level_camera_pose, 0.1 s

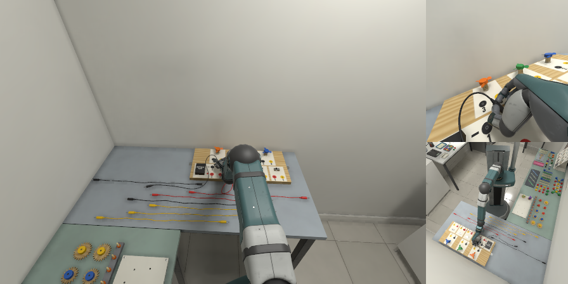R 27 830 822, -60 58 55, 69 3 72, 0, tips 18 36 105, 19 57 107, 7 45 63. Base. Camera 873, 0 63 77, 100 0 0
R507707455440558555569503572000t500500500i500500500m500500500 B500500500

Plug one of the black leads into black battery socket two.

R507708455440558555569503572000t501509496i502490495
